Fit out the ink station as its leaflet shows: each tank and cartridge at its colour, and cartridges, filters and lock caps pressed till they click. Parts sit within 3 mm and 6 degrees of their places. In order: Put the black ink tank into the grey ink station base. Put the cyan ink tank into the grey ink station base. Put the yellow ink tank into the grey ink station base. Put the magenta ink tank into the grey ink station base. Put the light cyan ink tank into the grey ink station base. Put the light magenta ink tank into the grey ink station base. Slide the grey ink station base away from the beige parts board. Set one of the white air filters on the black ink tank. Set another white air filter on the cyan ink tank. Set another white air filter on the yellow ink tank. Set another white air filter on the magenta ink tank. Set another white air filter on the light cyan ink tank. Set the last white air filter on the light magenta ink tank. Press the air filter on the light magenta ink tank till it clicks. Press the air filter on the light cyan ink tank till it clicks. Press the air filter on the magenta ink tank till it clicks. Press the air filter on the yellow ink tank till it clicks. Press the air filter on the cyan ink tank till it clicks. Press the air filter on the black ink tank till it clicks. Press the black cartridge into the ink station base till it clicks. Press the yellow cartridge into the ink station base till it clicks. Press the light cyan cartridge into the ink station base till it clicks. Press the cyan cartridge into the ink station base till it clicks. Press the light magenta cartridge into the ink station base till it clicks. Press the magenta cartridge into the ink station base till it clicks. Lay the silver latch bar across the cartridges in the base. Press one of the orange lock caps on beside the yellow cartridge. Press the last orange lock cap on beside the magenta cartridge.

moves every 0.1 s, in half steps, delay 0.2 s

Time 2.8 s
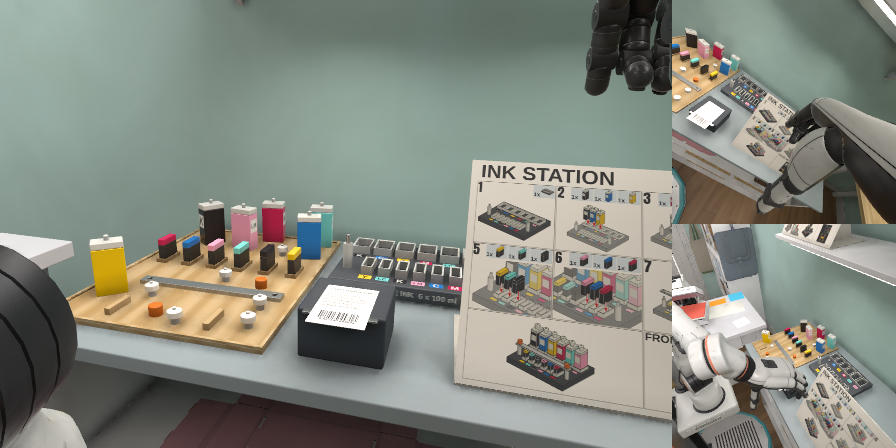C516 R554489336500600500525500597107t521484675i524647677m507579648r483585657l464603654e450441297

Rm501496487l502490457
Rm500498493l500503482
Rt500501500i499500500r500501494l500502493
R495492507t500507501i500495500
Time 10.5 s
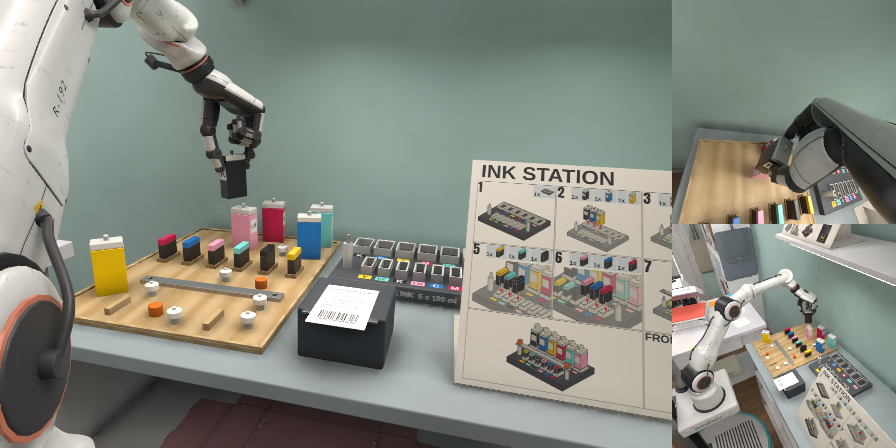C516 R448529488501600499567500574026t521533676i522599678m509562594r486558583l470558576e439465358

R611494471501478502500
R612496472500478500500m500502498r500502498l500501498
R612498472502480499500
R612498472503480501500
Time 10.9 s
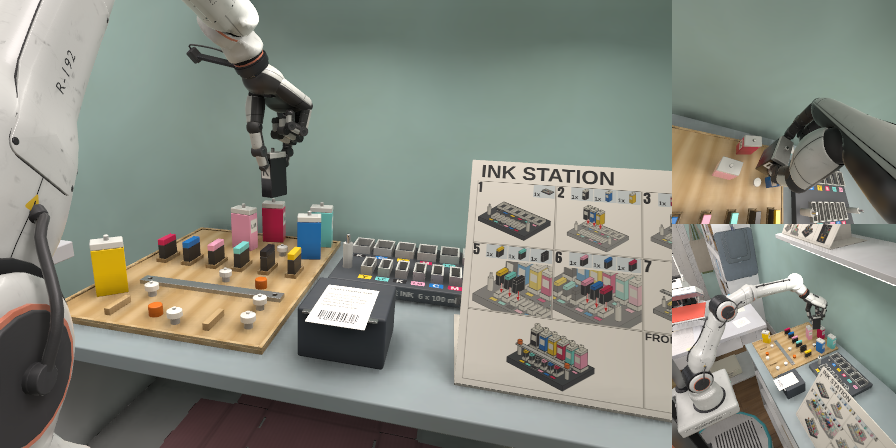C516 R472528482501600499553501585027t521533676i522599678m509563590r486559580l469559573e449458349

R611508471501478502500
R605520473500480500500
R597538475502482499500
R589552477502484499500
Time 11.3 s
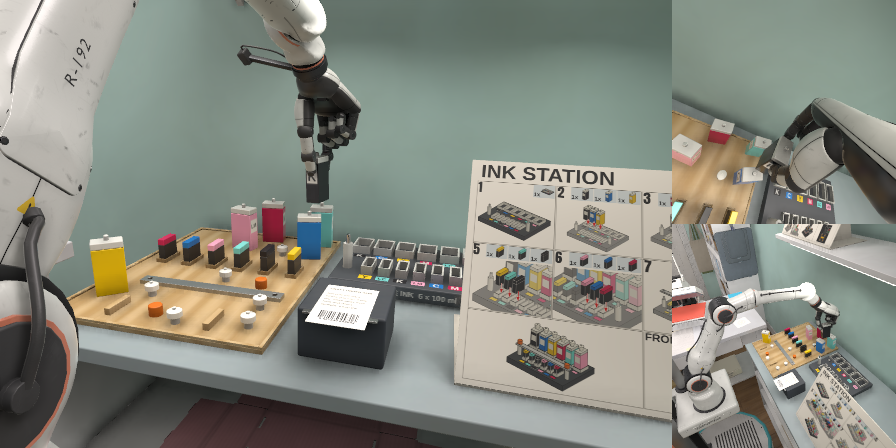C516 R495530477501600499538500592027t521533676i522599678m509564589r486561579l469560572e459457346

R575556480500486500500
R562552482500488500500
R540538486503492501500
R524526490
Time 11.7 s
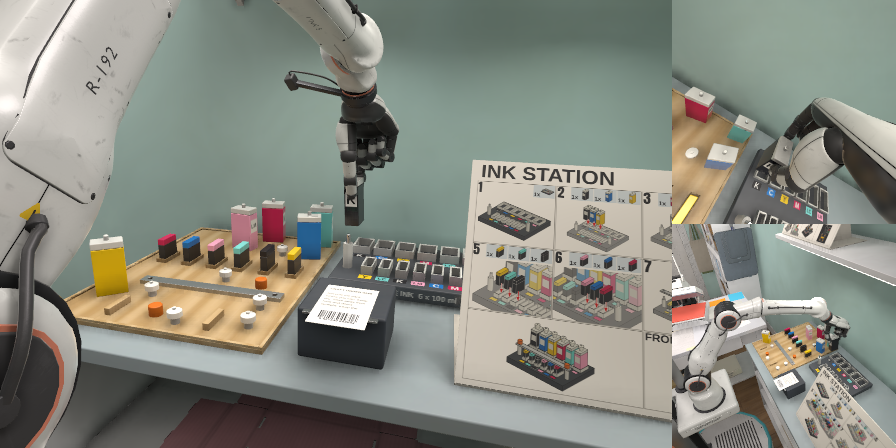C516 R512542473501600499527500596027t521533676i522599678m509564589r486561579l469560572e467460347

R511514495500500500500
hold
hold
hold
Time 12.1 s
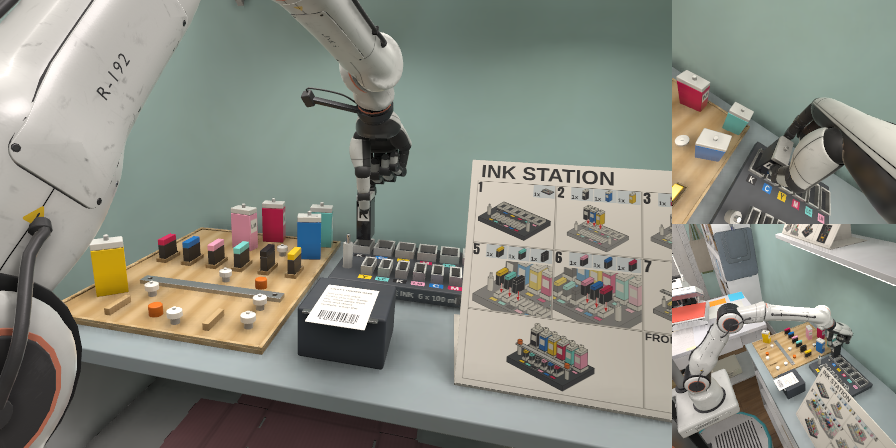C516 R516547472500600500526500597027t521533676i522599678m509564589r486561579l469560572e469461347

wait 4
R497498499
hold
hold
hold
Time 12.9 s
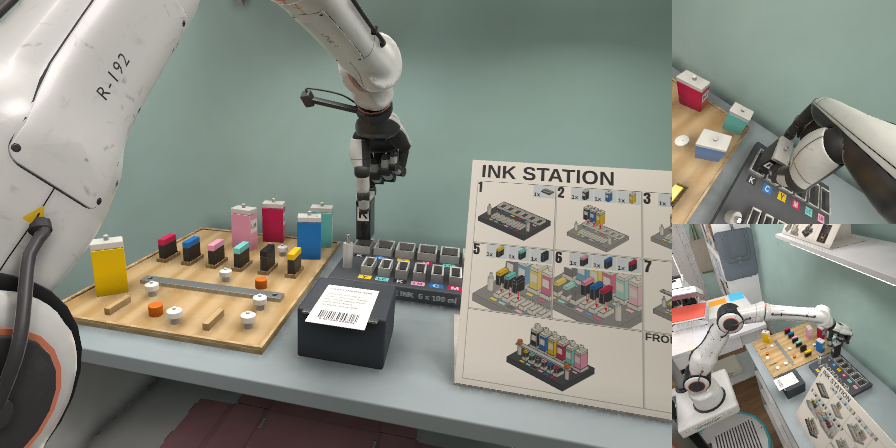C516 R515546472501600500526500597027t521533676i522599678m509564589r486561579l469560572e468461347

R502504499502498504500
R504510500504498507500
R504510500
R502506499
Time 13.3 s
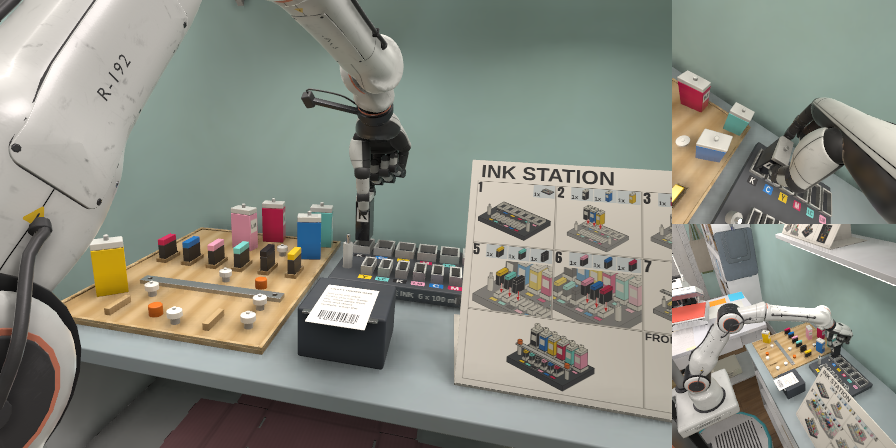C516 R515548472498600501525500597027t521533676i522599678m509564589r486561579l469560572e470461347

R501506497501500502500
R501510497
R501514497
R499516498
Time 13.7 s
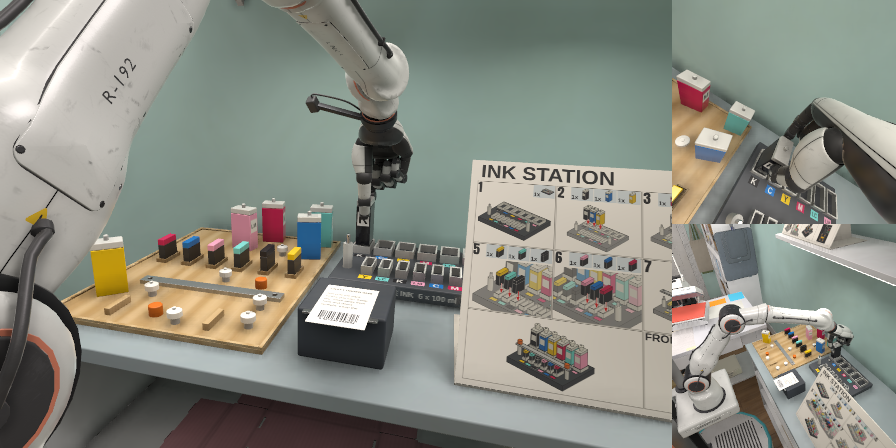C516 R516550472497600501525499597027t521533676i522599678m509564589r486561579l469560572e470462348

R499514498
R499512498
R499506498502500499500
hold
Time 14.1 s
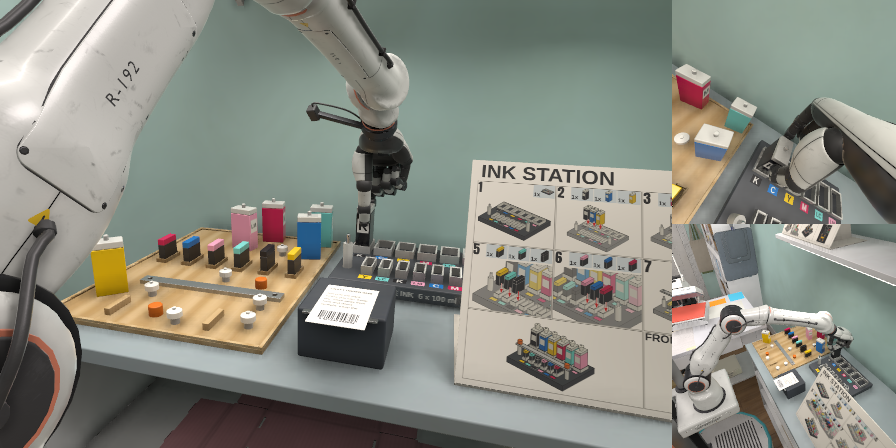C516 R516553472497600501525500597027t521533676i522599678m509564589r486561579l469560572e471463349

R499500498
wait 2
Rt500505499i500495499
R499498498t500499500i500499500
Ri500501500
R499494498t500499500i500502500
R496470497500506500500t500498500i500502500
R490444498500514500500t500497500i500503500
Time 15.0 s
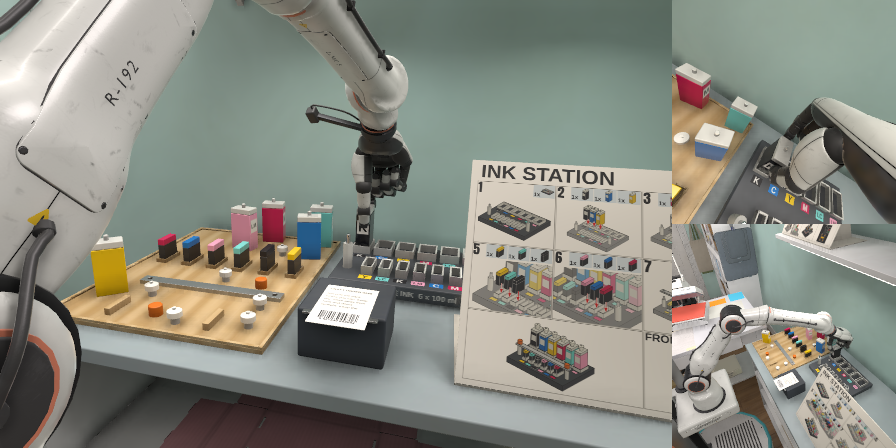C516 R516554472497600502525499597030t521531676i521600678m509564589r486561579l469560572e470462348

R479434497499524498500t500492500i500509500m500499506r500500504l501498504
R471448497499530498500t500492500m500499508r500498505l500498504
R468466498499534498500m500500508r500497510l501497508
R468480498499536498500i500502500m500500508l500499505
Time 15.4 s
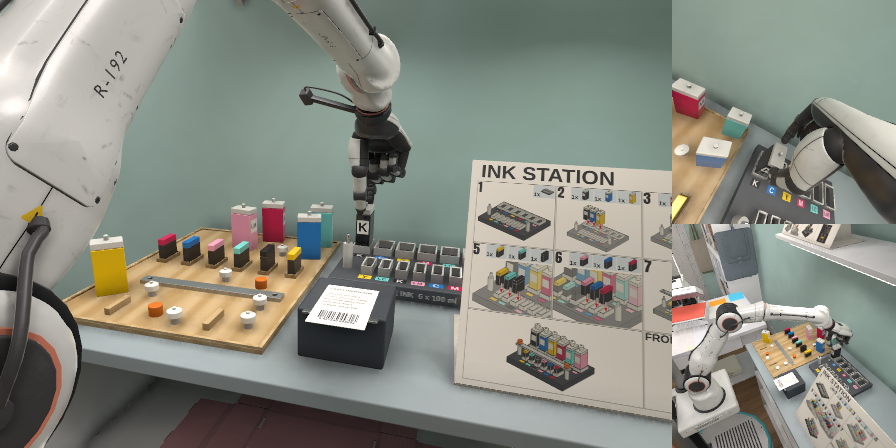C516 R514545472497600502535499594035t521528676i521605678m509564591r486560580l469559573e467459346

R468492498499538498500m500499507r500500505l501500505
R468496498498538496500m500499506r500500503l500500502
R468502498496536497500r500500503l500500502
R468506498497536499500l500500502
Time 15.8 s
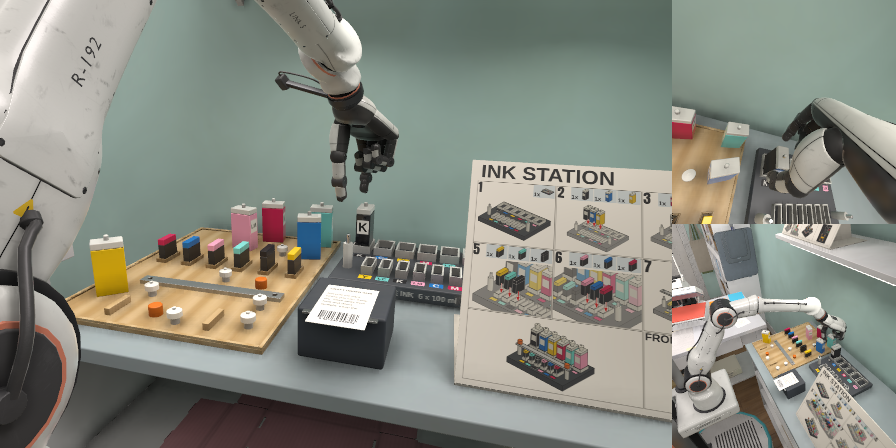C516 R506540472498600503562499578043t521522676i521611678m509562603r486558590l469557581e459456344

R468508498497536499500m500500501r500500502l501500502
R467508497496538497500
R469508496496538497500l501499501
R468510498497538499500
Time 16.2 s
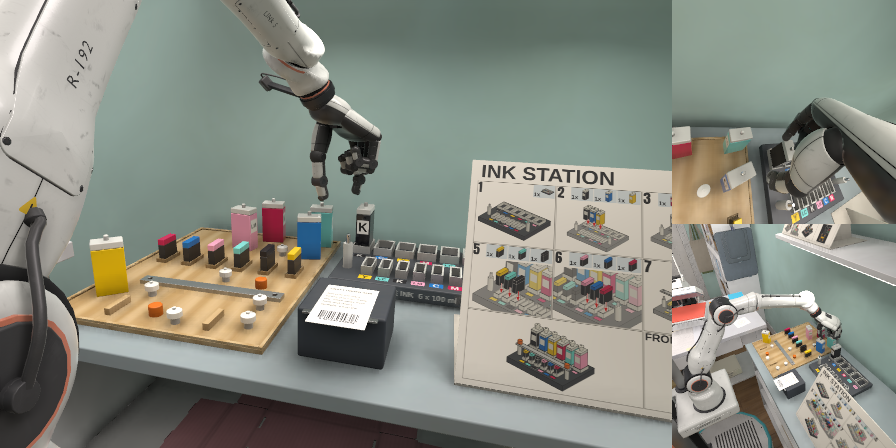C516 R500541472499600502581499559043t521522676i521611678m509562605r486558593l469557583e455458348

R468510498497536499500l500499501
R468510498497536499500
R470508498497536499500
R471510497496536500500
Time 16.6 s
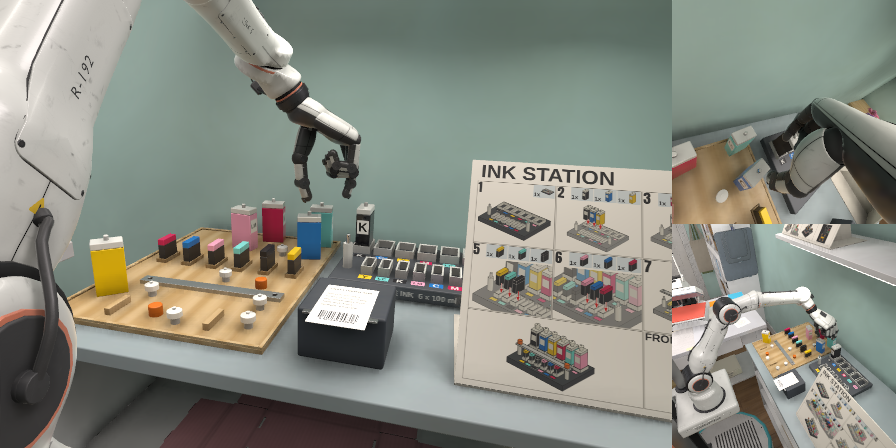C516 R493543472501600502594499533044t521522676i521611678m509562605r486558594l470555584e451463354

R474510497496530500500
R479508497498524501500
R486510498498516501500
R494512496498508501500
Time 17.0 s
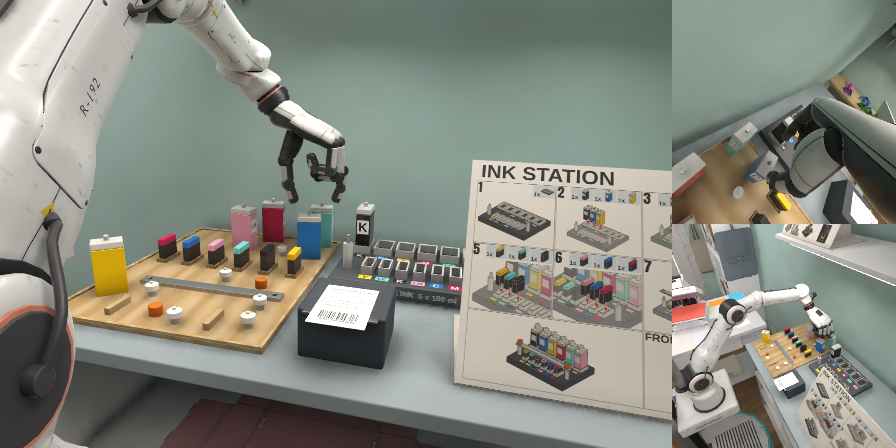C516 R487544472501600501600499509044t521522676i521611678m509562605r486558594l469555585e448469361

hold
R501500497
hold
hold
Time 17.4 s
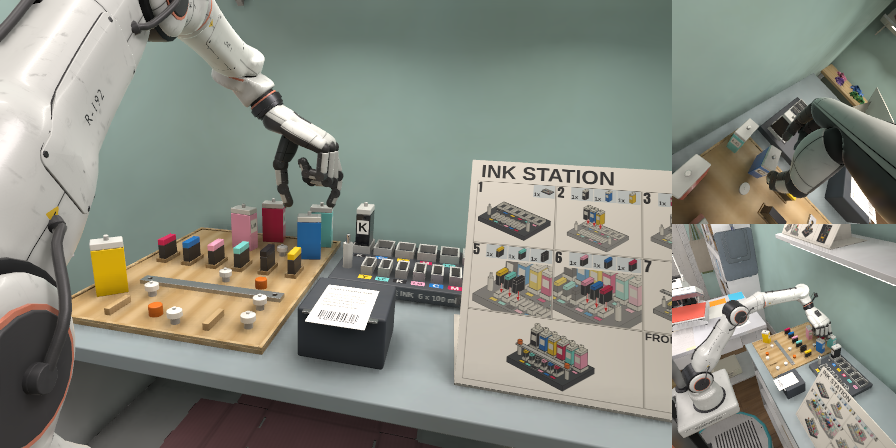C516 R485546472501600500600499503044t521522676i521611678m509562605r486558594l469555585e448471363

hold
hold
hold
R503500496
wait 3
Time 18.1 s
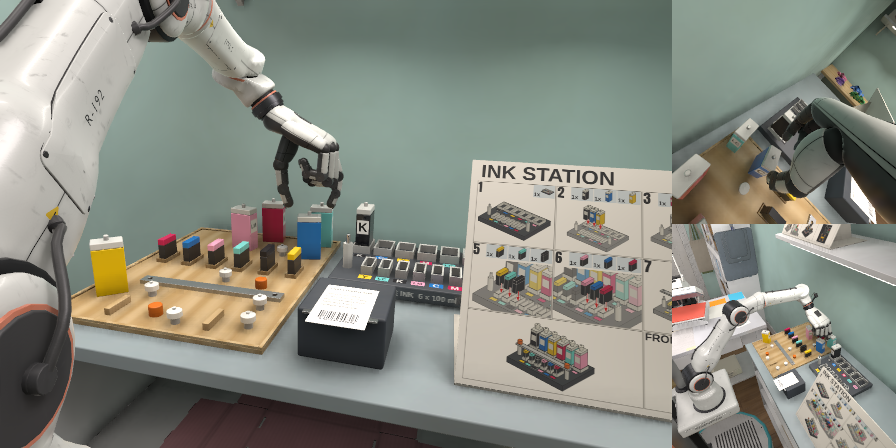C516 R486547472500600500600500504044t521522676i521611678m509562605r486558594l469555585e448471363

R498510496498500501500t500506500i500495500
R498526496
R498538496i500495500
R500542496t500504500i500495500
R500536496500500500500t500504500i500495500
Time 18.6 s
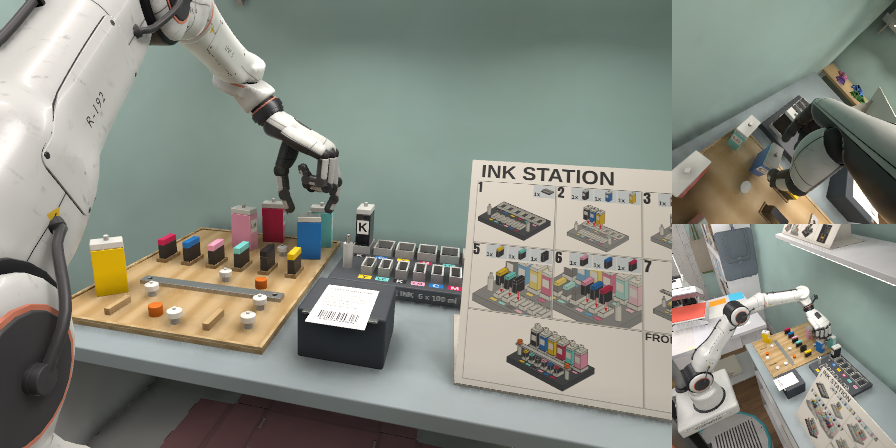C516 R485552472500600499600500504036t521527676i521606678m509562605r486558594l469555585e448472364

R501528497t500504500i500495500
R501518497t501504500i500495500
R501512497t501504500i500495500
R501504497i499500500
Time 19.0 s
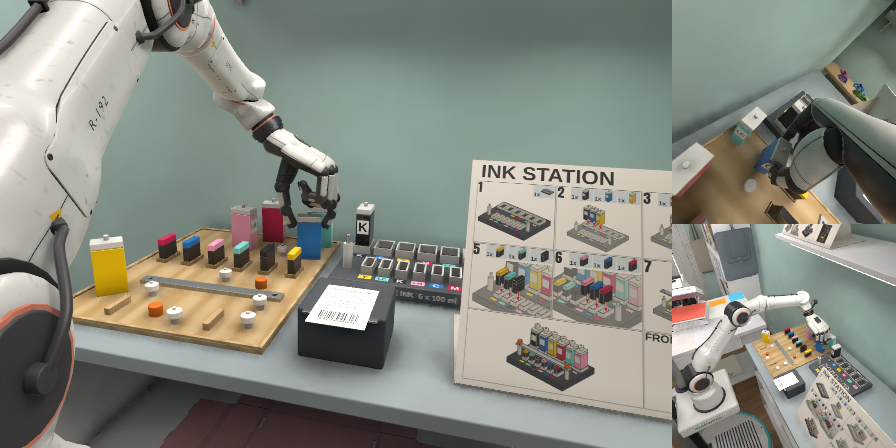C516 R485559471500600499600500504029t521531676i522601678m509562605r486558594l469555585e448473365

R501496497t500501500i500497499
R505474497500496500500t500505499i501493498m500500497r500500497l501501498
R513450498500490500500t500508498i501489498m500499495r500500496l501501496
R526430498500478500500t500509498r500500496
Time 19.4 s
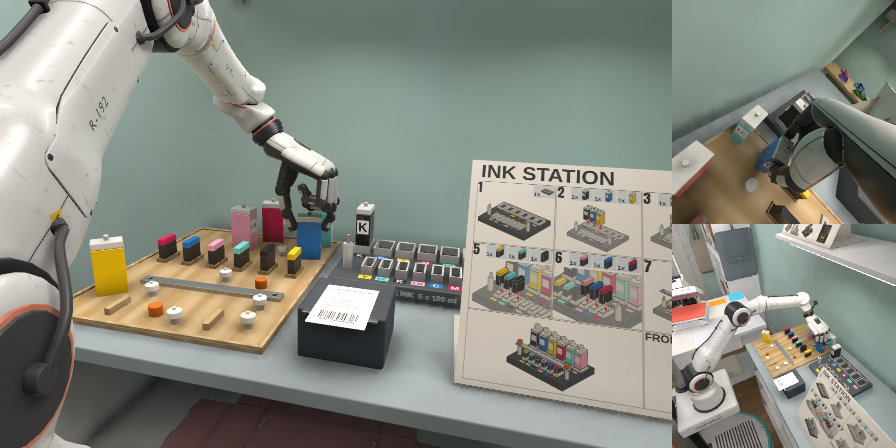C516 R485558471500600498600500505028t521532677i522600678m509562605r486558593l470556584e448472364

R537424497500468500500t501510499m500500495r500500496l501501496
R542422494501464502500m500500495r500500496l501501497
R543420496503464501500r500500496l501501497
R543422496503464501500t500509498m500500496r500501496l500501497
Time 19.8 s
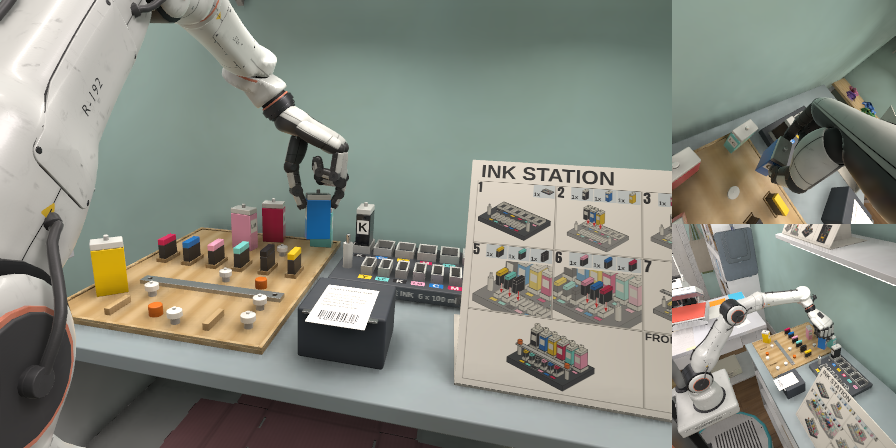C516 R492543471500600498597500526027t521532677i521599678m509562598r486558588l470557579e451465357

R543426496502462499500m500500496r500501496l500500497
R543436496502462499500m500500496r499501496l500501497
R540452495503464501500m500501496r499501496l500501497
R542466494503464501500
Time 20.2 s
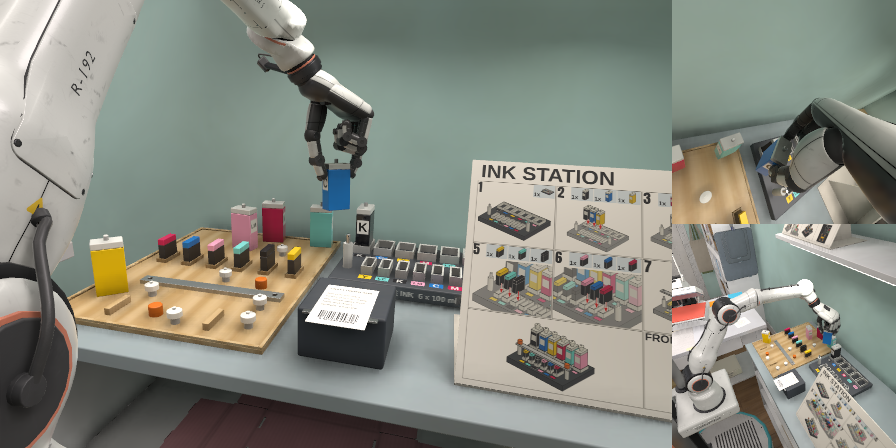C516 R501528471501600498585500552027t521533676i521599678m509561593r486558583l470558575e455459349

R544476493503464501500
R542486494503464501500m500502498r500502499l500501499
R542494494501464502500
R542500494501464502500
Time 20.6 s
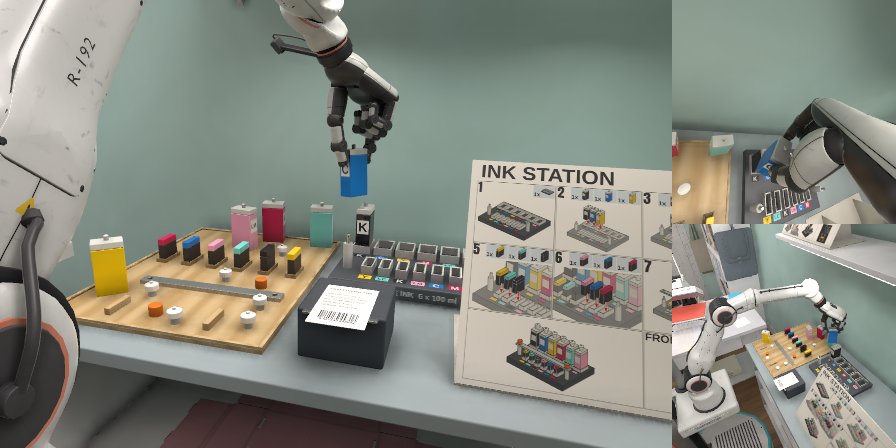C516 R510522470501600499568500574027t521533676i521599678m509563590r486559580l469559573e460456344

R543504496503464501500
R542512494503464501500
R540528495501464502500
R534556496501470502500
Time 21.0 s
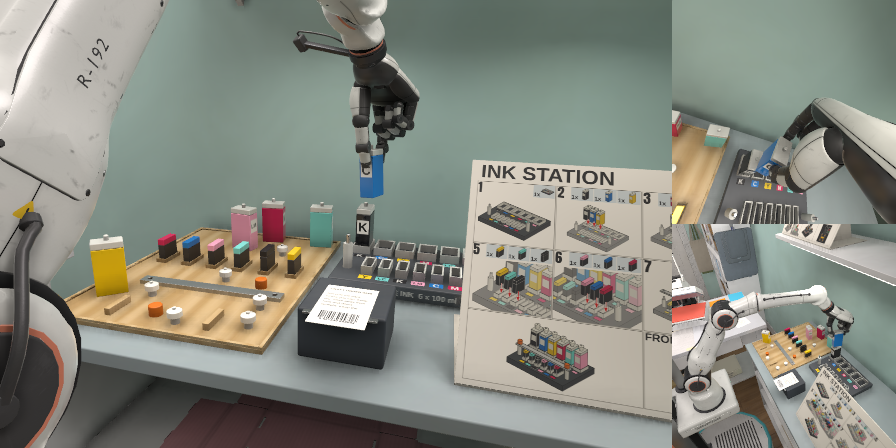C516 R519524469501600499545500590028t521533676i521599678m509564589r486560580l469560572e466458344

R528582497503478501500
R516584496503486501500
R509570495501492502500
R503550496501496502500
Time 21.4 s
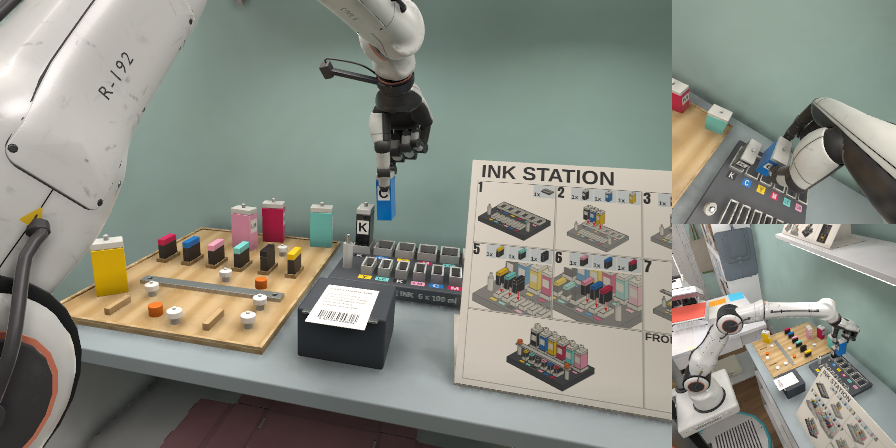C516 R526539469502600499527500596028t521533676i521599678m509564589r486560580l469560572e472461346

R501534497
R499512498
hold
R499498498
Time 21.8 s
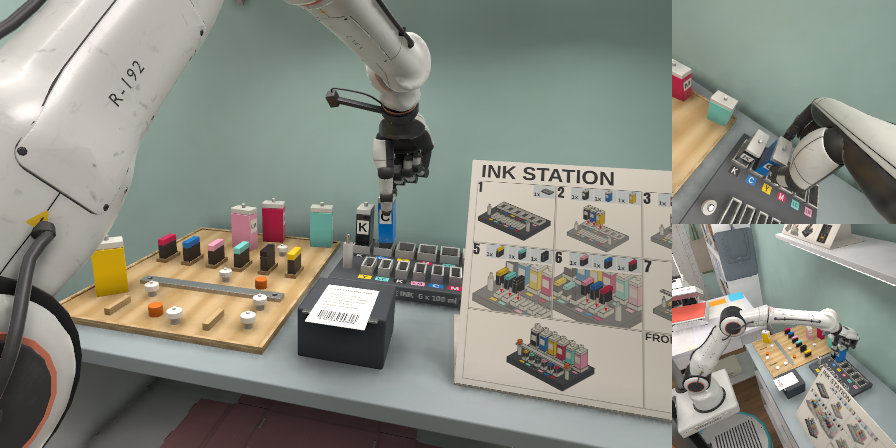C516 R526547469501600499526500597028t521533676i521599678m509564589r486560580l469560572e473463347

hold
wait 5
R497496499
hold
hold
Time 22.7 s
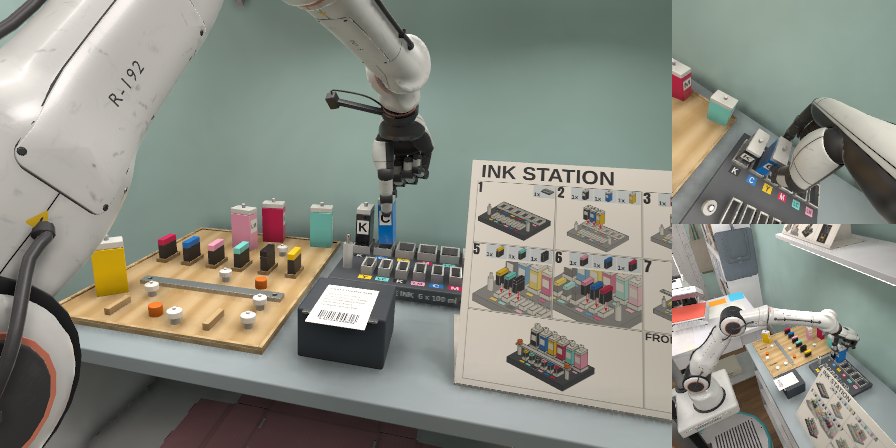C516 R526547469501600500526500597028t521533676i521599678m509564589r486560580l469560572e473463347

hold
R502500499506500508500
R505504497509500513500
R507504496505500511500
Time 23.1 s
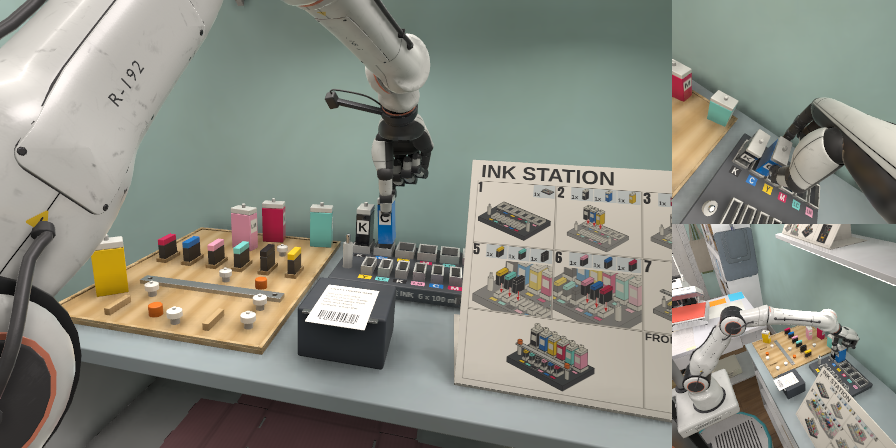C516 R526547470499600501526499597028t521533676i521599678m509564589r486560580l469560572e473463347

R504500498503500505500
R499498498
R499502498
R499506498
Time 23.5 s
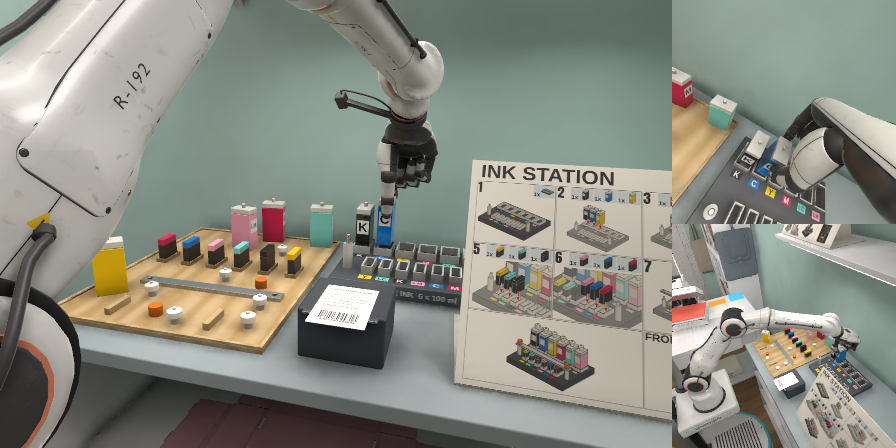C516 R527548470494600504526498597028t521533676i521599678m509564589r486560580l469560572e475463347

R499510498
R499514498
R499516498
R499516498
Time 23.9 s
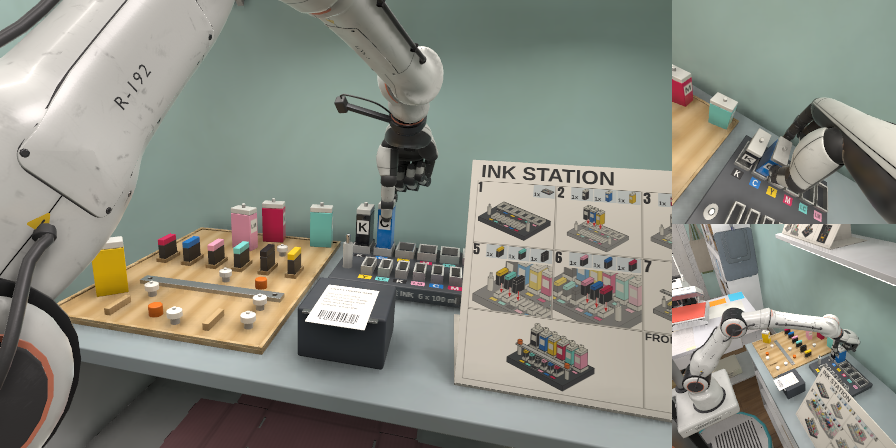C516 R527550470494600504526498597028t521533676i521599678m509564589r486560580l469560572e475464347

R499510498
R498504496
hold
R499500498
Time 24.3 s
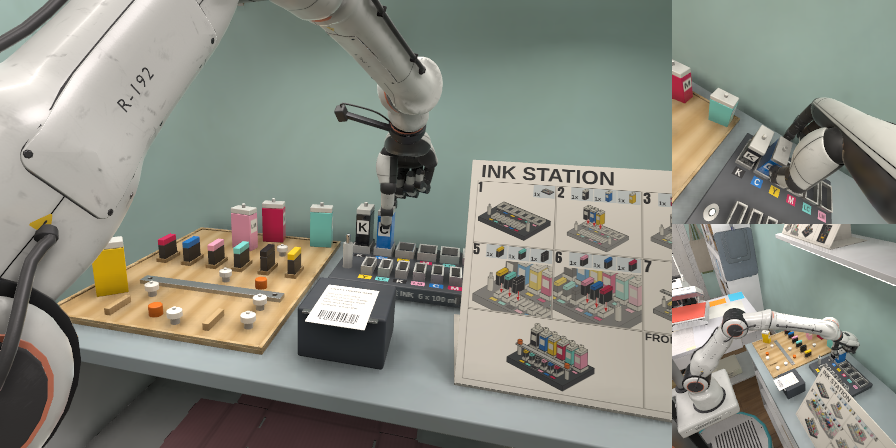C516 R527553470494600504526498597028t521532676i521599678m509564589r486560580l469560572e476464348

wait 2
Rt500507499i501493499
R499498498t500502500i500498500
Rt500499500i500501500
R499494498t500499500i500501500
R494472496t500498500i500502500
R486446494500502500500t500498500i500502500
R469434487501506497500t500495500i500506500m500499503r500499502l500499502
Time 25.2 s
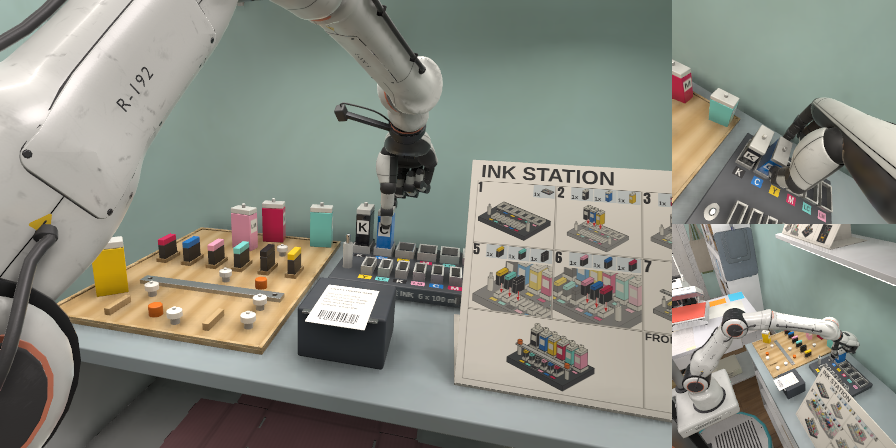C516 R526553469494600504526498597031t521531677i521601678m509564589r486560580l469560572e476464348

R449442479499510498500t500492500i500509500m500499508r500498506l499500504
R425456471499514498500m500499508r500498505l500498505
R408472464497516499500t501496500m500500509r500498510l502497508
R397490460497518499500m500499508r500499507l502496505
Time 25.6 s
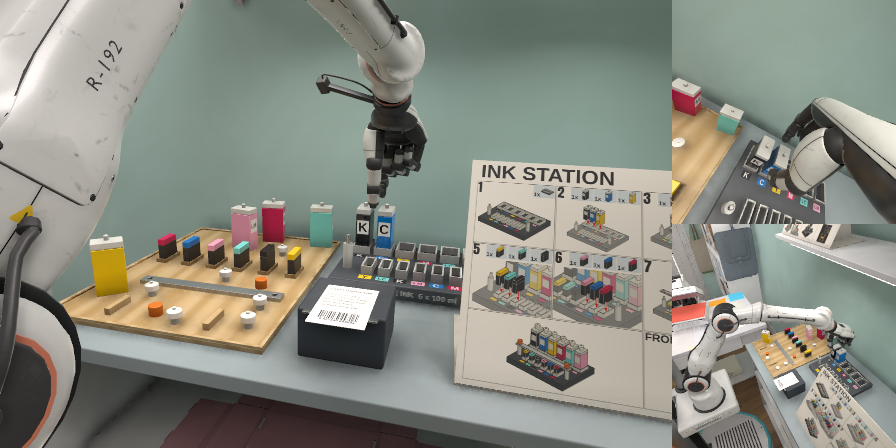C516 R518540466495600505531497595040t520525677i521608678m509563594r486559584l468559575e470458342

R398500462496518497500m500499507r500499506l501499503
R398504462496518497500r500500503l500500503
R400504461497518499500m500500502
R397504460497518499500
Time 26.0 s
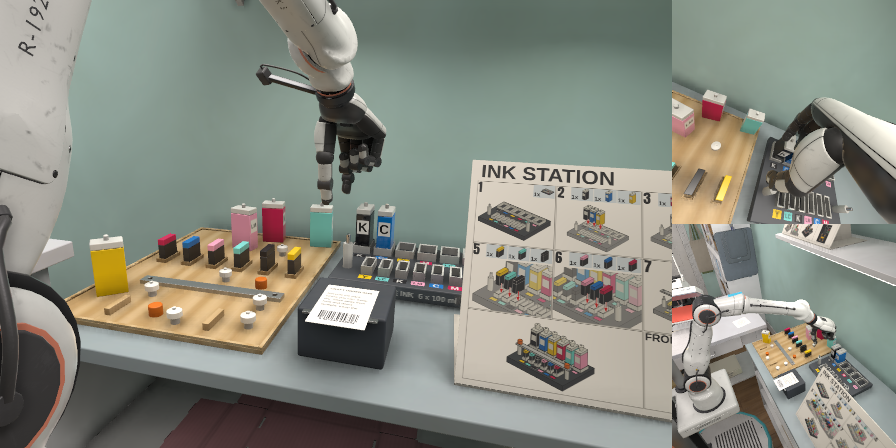C516 R494539458497600505546497589043t522522677i521611678m509562604r486557592l469556582e455447328

R398504462496518500500l501499501
R398506462496518500500
R400506461496518500500
R399506460496518500500
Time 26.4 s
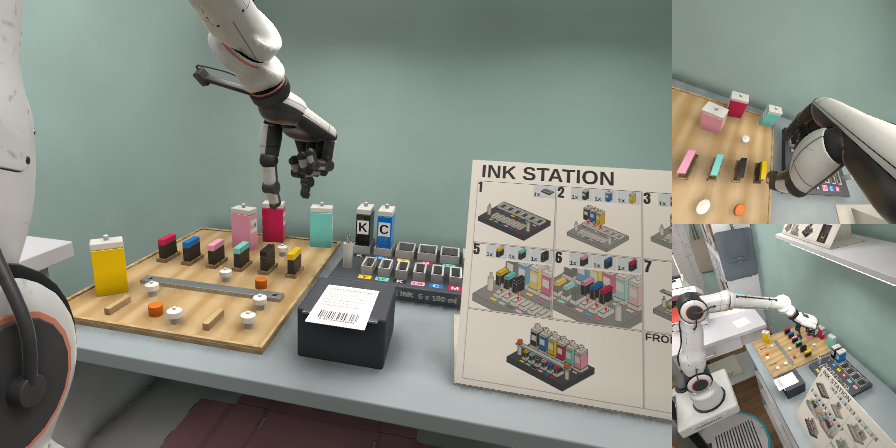C516 R472540450498600505559497581043t522522677i521611678m509562605r486557594l470555584e447444319

R396506459496518500500
R400506461496518500500
R400508461496518500500
R400508461496518500500
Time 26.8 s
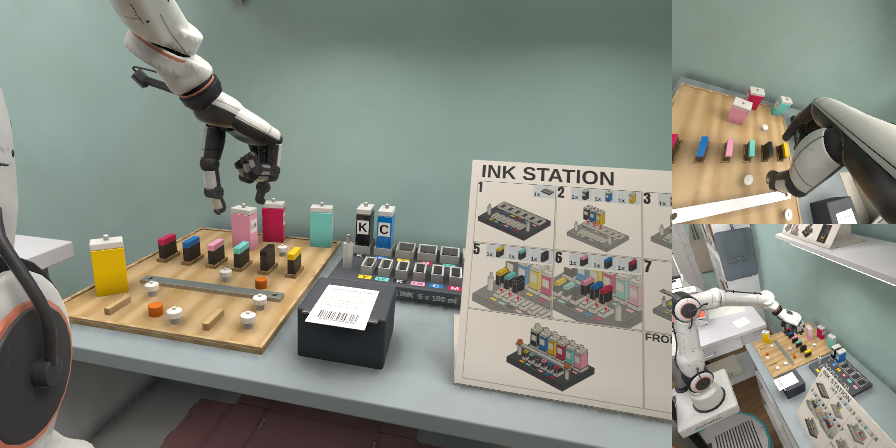C516 R450541441499600504570498572043t522522677i521611678m509562605r486557594l470555584e443443315

R397506460496518500500
R397506460496518500500
R400508461494518501500
R402508462494518501500
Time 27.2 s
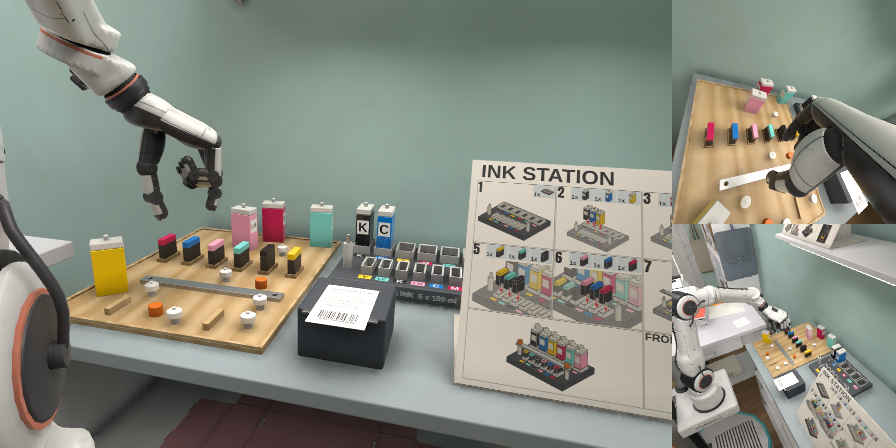C516 R428542433501600503579497561043t522522677i521611678m509562605r486557594l470555584e438443316

R408510464495518503500
R419510469496514502500
R436514476496512502500
R460516482496508502500
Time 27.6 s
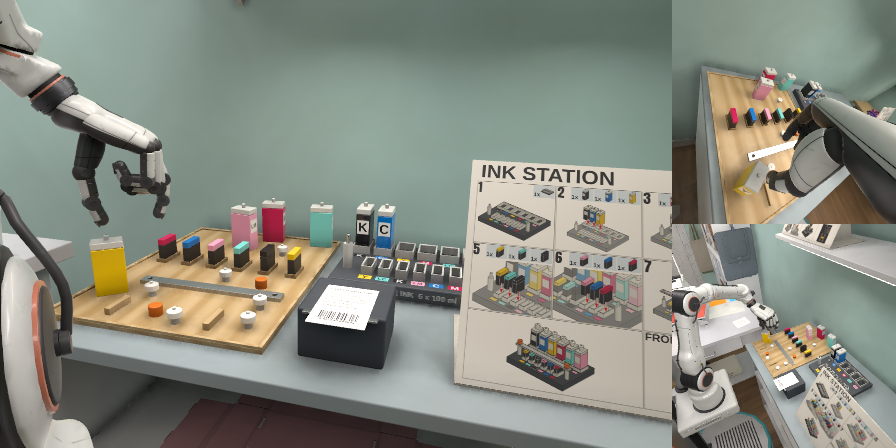C516 R408544426501600501586498550043t522522677i521611678m509562605r486557594l470555584e431445320

R479516490
R493508495
R499502498
hold
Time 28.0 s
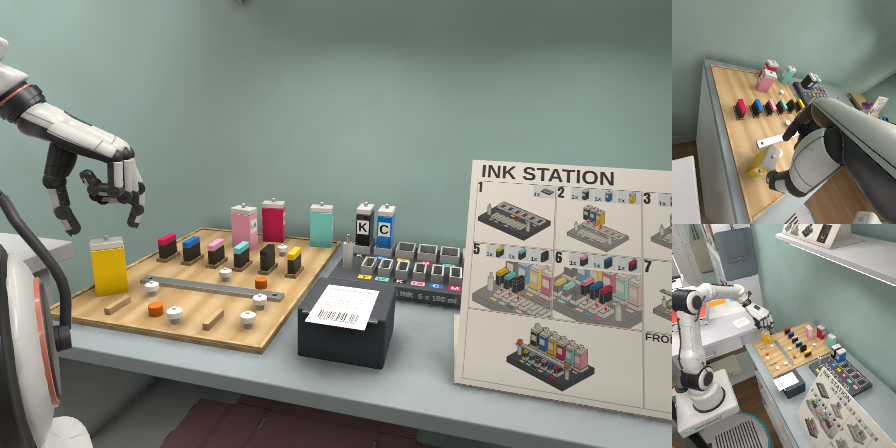C516 R402547424501600500588499547043t522522677i521611678m509562605r486557594l470555584e428447323

hold
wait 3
R504498498
hold
hold
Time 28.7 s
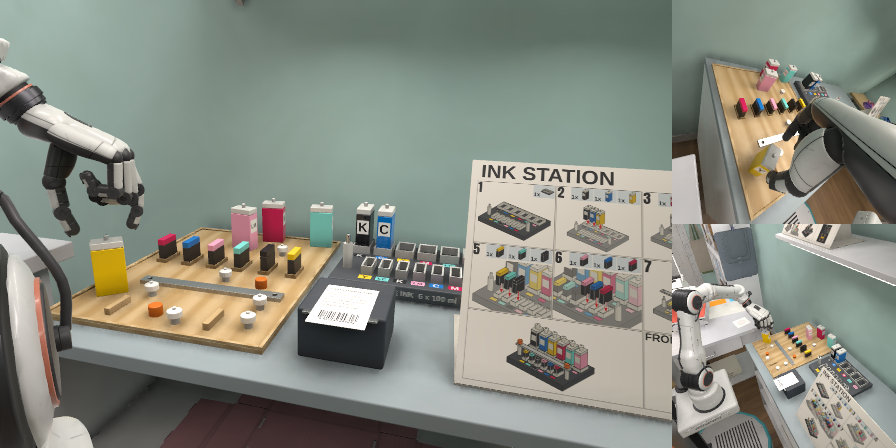C516 R402547424501600499588500547043t522522677i521611678m509562605r486557594l470555584e428447323

hold
R502512499500502500500t500506500i501495500
R502528499
R502538499500502500500i500495500
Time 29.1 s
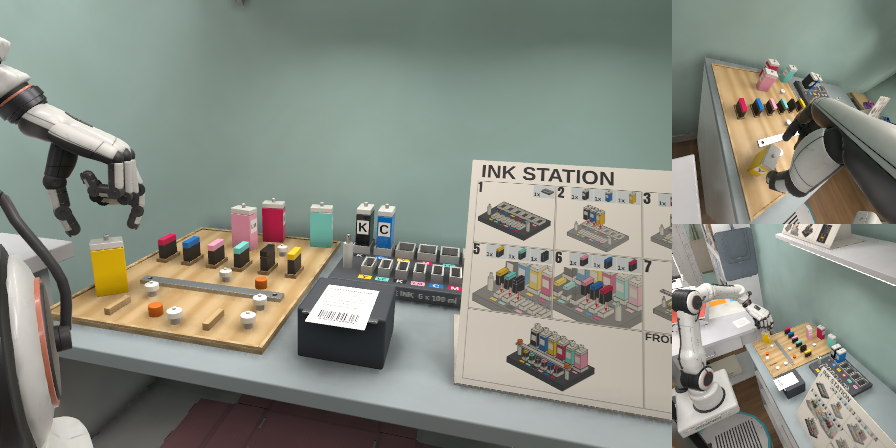C516 R403548424501600499588500547042t522523677i521610678m509562605r486557594l470555584e427447323

R501540497t500505500i500495500
R501536497i500495500
R501528497t500504500i500495500
R502518499t500504500i500495500
